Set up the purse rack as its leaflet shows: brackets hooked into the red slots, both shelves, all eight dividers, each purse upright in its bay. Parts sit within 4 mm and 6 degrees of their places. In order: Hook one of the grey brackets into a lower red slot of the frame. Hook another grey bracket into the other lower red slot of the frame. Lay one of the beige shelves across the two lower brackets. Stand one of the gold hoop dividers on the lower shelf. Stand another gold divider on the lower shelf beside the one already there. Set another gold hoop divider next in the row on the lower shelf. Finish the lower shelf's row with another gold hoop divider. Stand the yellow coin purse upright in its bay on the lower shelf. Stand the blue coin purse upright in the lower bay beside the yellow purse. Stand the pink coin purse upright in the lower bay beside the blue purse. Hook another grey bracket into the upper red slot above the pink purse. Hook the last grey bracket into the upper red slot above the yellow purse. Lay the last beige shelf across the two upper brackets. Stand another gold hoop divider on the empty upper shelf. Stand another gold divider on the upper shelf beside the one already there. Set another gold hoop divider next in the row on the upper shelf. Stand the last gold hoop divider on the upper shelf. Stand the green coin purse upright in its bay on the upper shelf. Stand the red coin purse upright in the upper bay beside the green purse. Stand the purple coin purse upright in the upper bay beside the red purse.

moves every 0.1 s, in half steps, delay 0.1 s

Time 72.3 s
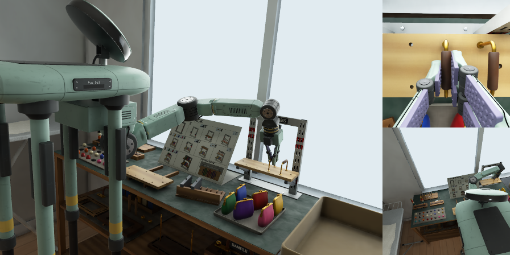C513 R598603557523594526578498438010e502556578

hold
hold
hold
hold
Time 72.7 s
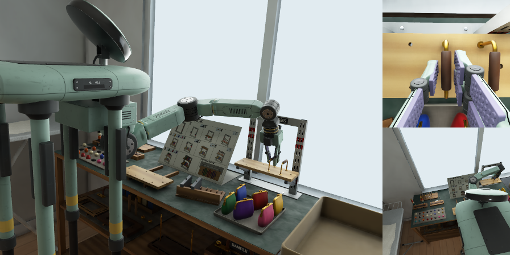C513 R598604557523594526578498438021e502556578

hold
R500494500
R500486500
R499470498
R494456499
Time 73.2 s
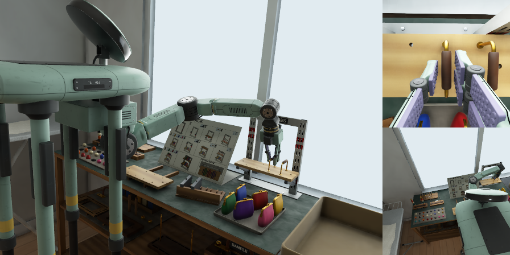C513 R598602557523594526578498438021e502556578

R481446503
R464440511
R444446524
R425460534
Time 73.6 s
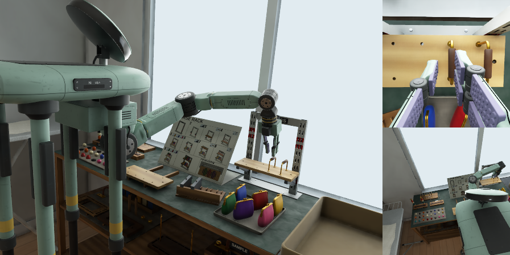C513 R595593557524594526578498438021e498550579

R414474544e428484558
R407482551499500503500e419492562
R406490554
R404492557
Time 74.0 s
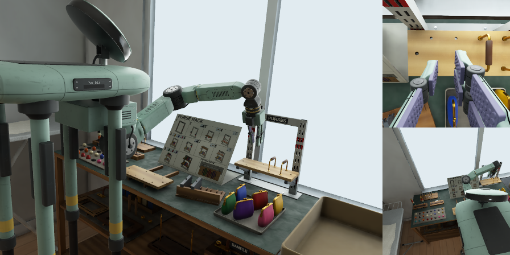C513 R576585566524594526578498438021e483546590

R404494557
R407496555
R407500558
R406502561
